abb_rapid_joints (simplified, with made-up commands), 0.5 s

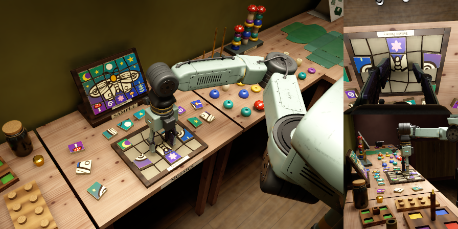R joints 58 90 -81 130 96 -97 -102, 590 40 736, 0 0 -100, 11 99 0, 57. Torso joints 512. Base. Camera 151 433 1418, 52 -51 -69, -68 -73 3
MoveAbsJ [58.2,89.8,-81.0,129.7,95.6,-97.1,-101.8], v10, fine, tool0;
g_MoveTo 56.5;
Set_torso [511.7];
Set_base [0.0,0.0,0.0];

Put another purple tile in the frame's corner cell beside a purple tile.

MoveAbsJ [39.4,91.5,-82.9,110.6,93.7,-96.4,-98.7], v300, fine, tool0;
g_MoveTo 56.7;
Set_torso [515.7];
Set_base [0.0,0.1,0.0];
